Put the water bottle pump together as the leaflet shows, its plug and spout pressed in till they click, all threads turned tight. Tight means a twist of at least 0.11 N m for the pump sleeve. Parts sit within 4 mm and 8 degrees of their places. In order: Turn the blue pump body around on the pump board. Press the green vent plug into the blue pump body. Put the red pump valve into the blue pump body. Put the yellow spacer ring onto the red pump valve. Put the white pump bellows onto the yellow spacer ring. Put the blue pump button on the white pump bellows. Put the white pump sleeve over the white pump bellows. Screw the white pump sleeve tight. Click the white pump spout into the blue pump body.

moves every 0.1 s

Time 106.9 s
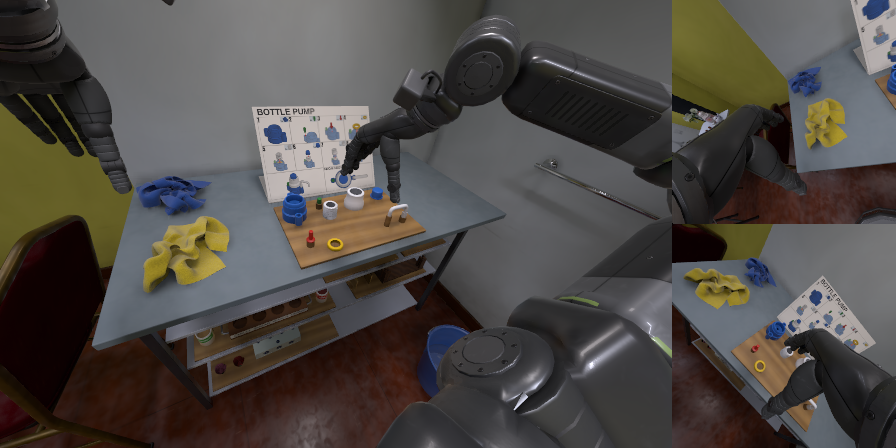C539 R521553346500600500432500574096t515488623i521606624m504606625r487607622l472604602e608521298 L435538318500600500568500426096t515512623i521394624m504394625r487393622l472396602e410514236 E457533

R500499499 L500499499
E490500
E466498
E432497
E399495
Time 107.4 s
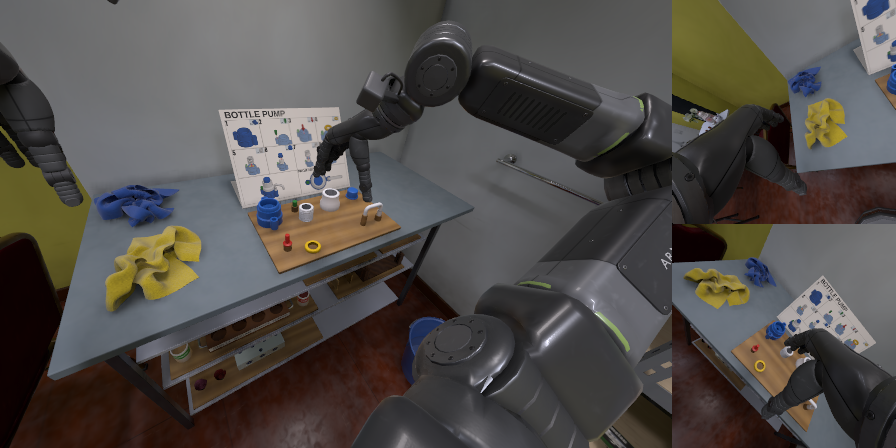C538 R509553347500600500425500566096t515488623i521606624m504606625r487607622l472604602e600521309 L427539311500600499575500434096t515512623i521394624m504394625r487393622l472396602e410514227 E451533

E379495
E377494
L500499498 E394495
E427496
hold
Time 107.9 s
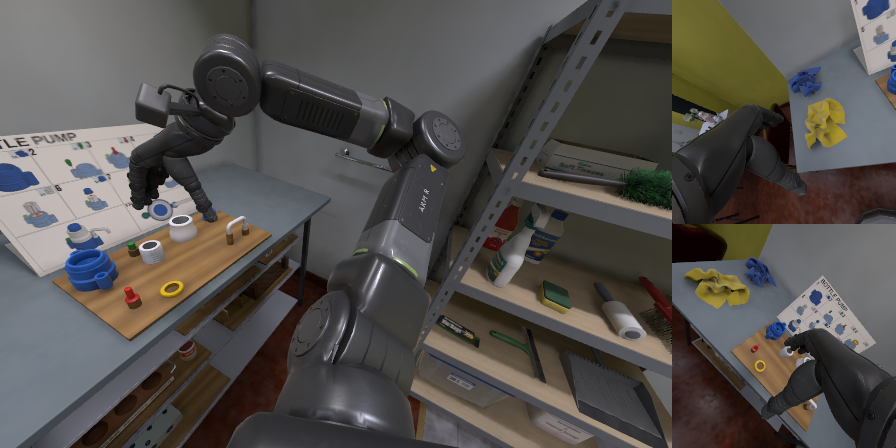C532 R441555332500600500401500513096t515488623i521606624m504606625r487607622l472604602e538523351 L394541255500600500599500487096t515512623i521394624m504394625r487393622l472396602e426516176 E417532

hold
hold
hold
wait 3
B501497499
B503491495
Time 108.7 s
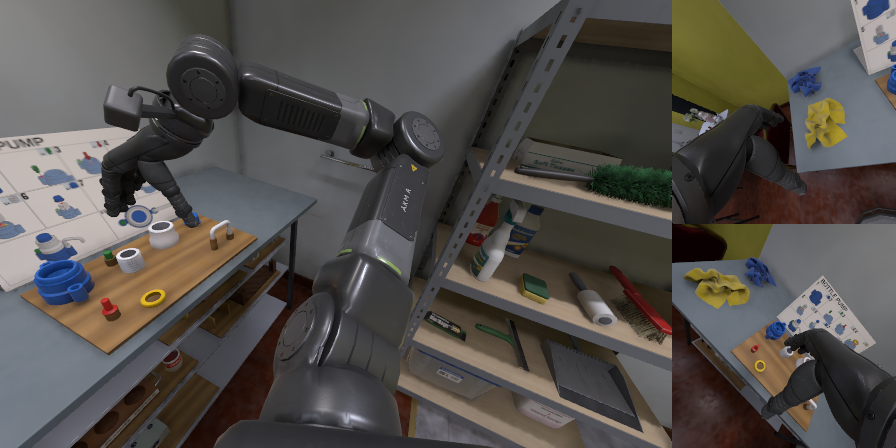C532 R437556330500600500400500510096t515488623i521606624m504606625r487607622l472604602e534524353 L393541251500600500600500491096t515512623i521394624m504394625r487393622l472396602e428516174 E415531

B505481491
B508472486
B510463482
R500500502 B512456478
B514449475
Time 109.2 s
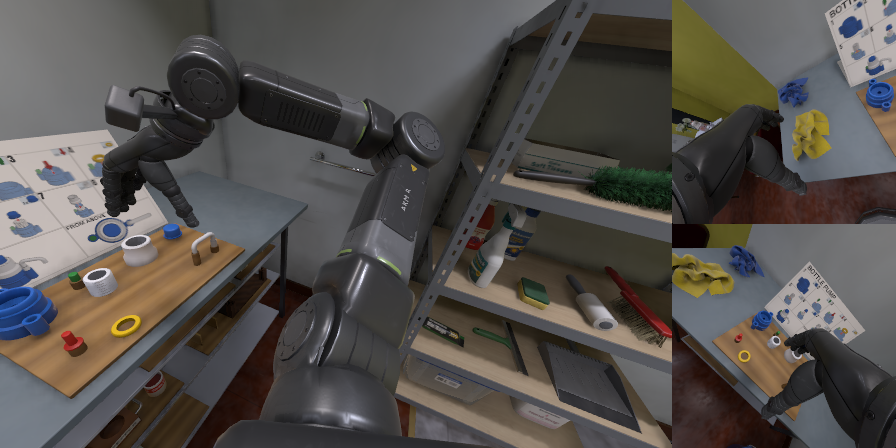C532 R437555330500600500400500510096t515488623i521606624m504606625r487607622l472604602e534524353 L393541252500600500600500491096t515512623i521394624m504394625r487393622l472396602e428516175 E415531

B515445472
B516440470
B516437469
B517435468
B516437468
